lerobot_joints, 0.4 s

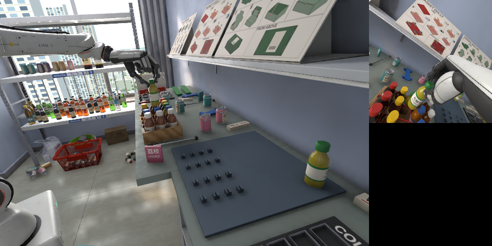R joints -23 -2 95 -76 61 58, 688 89 1091, 41 -19 -89, 79 -41 45, 20, tips 21 44 176, 34 85 178, 9 85 178, -14 61 79, -31 59 72. Torso joints 305. Base. Camera 291 -667 1219, 55 74 -39, 78 -63 -8
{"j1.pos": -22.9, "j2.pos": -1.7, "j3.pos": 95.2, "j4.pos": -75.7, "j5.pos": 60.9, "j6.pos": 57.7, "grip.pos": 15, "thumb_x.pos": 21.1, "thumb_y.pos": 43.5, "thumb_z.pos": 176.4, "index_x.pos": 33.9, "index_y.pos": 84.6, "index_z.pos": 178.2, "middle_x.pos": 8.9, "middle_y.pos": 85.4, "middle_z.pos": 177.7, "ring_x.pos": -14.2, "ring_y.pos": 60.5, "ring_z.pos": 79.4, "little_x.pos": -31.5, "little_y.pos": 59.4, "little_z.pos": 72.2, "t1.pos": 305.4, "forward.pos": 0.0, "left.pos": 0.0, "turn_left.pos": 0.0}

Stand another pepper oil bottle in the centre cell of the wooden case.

{"j1.pos": -23.0, "j2.pos": -1.3, "j3.pos": 103.5, "j4.pos": -80.8, "j5.pos": 56.1, "j6.pos": 69.3, "grip.pos": 4, "thumb_x.pos": 23.7, "thumb_y.pos": 62.5, "thumb_z.pos": 171.2, "index_x.pos": 31.9, "index_y.pos": 75.4, "index_z.pos": 175.3, "middle_x.pos": 8.4, "middle_y.pos": 78.9, "middle_z.pos": 175.2, "ring_x.pos": -14.3, "ring_y.pos": 60.7, "ring_z.pos": 79.6, "little_x.pos": -30.9, "little_y.pos": 59.3, "little_z.pos": 72.1, "t1.pos": 305.5, "forward.pos": 0.0, "left.pos": 0.0, "turn_left.pos": 0.0}
